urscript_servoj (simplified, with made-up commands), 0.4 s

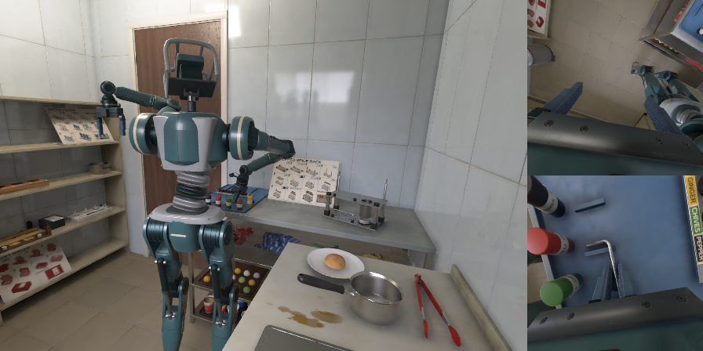R joints 77 31 -113 92 83 -42 -16, 454 -71 25, 6 34 -94, 98 -20 0, 14. L joints 110 0 58 122 55 104 47, 154 472 425, 0 0 -100, 0 -100 0, 110. Torso joints 480. Base. Camera -1005 -458 519, 97 14 -22, 15 -99 3
right: servoj([1.3478, 0.5400, -1.9644, 1.5993, 1.4497, -0.7405, -0.2784])
right: rq_move(224)
left: servoj([1.9219, 0.0068, 1.0137, 2.1302, 0.9644, 1.8098, 0.8284])
left: rq_move(0)
set_torso([0.480])
set_base([0.000, 0.000, 0.0000])

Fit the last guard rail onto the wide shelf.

right: servoj([1.3395, 0.5371, -1.9650, 1.5905, 1.4459, -0.7352, -0.2815])
set_base([0.000, 0.000, 0.0002])
